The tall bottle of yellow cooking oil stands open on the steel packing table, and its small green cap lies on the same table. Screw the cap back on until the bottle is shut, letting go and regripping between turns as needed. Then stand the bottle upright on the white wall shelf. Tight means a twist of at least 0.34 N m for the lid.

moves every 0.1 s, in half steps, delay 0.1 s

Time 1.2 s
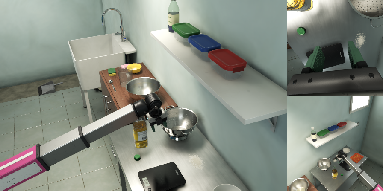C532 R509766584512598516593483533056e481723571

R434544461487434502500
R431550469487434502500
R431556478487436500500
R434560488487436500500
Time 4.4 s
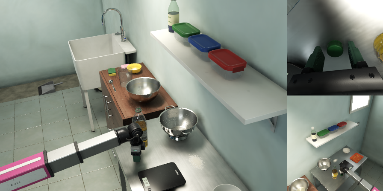C532 R478814582500600500509500600056e454767573

hold
hold
R500500500502500499460
R500500500502500499460
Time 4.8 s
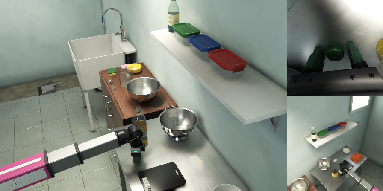C532 R478816582500600500509500600056e454769573

R500502500500500500460
R501502502500500500464
hold
hold
hold
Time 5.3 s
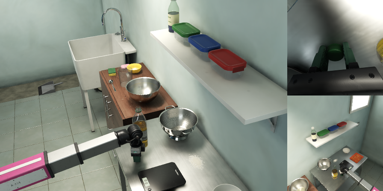C532 R477816581500600500509500600036e454769573

hold
R501482502
R501460502
R502434499
R500420496
R499404494
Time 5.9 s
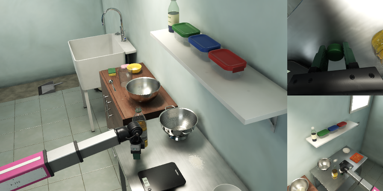C532 R478810582500600500509500600036e454763573

R497396490
R499390494
R501390497
R504390507
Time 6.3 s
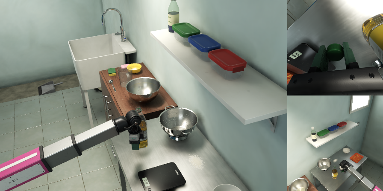C532 R477789580500600500509500600036e454745572

R502390513
R503390519501498502500
R505392524
R509398536500496500500
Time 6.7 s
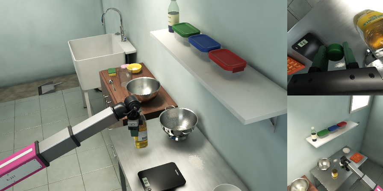C532 R478767582500600500508500600036e455725574

R509408549500494500500
R511426562500492500500
R512448570500492500500
R514470573500492500500
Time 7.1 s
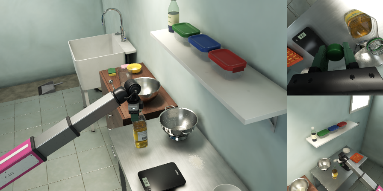C532 R479749592500600500505500600036e458708583

R512486570500492500500
R511496562502494499500
R510498551502494499500
R509500540
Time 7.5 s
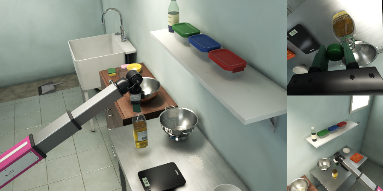C532 R482745606500600500499500600036e460704596

R507500532500496500500
R504500518
hold
hold
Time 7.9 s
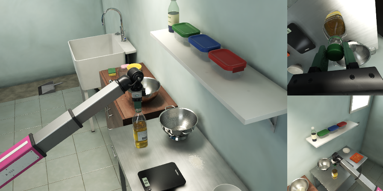C532 R483745613500600500497500600036e462705602

hold
R501502497
R502506499
R502508499
R502506499
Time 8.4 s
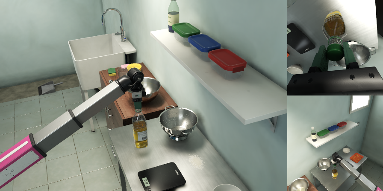C532 R483746613500600500497500600036e462705602

R501506497
R502506499
hold
R500500500
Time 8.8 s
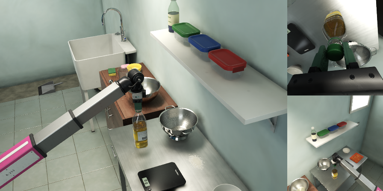C532 R483747613500600500497500600036e462707602

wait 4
R500498500
R500500500
hold
R500502500
R500504500
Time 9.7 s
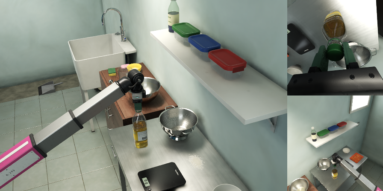C532 R483748613500600500497500600036e462707602

R500508500
R499508498
R499506498
hold
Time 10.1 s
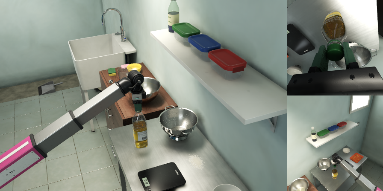C532 R483749613500600500497500600036e462709602

hold
R502498499
hold
R502502499
R500510500
R500512500500524500500
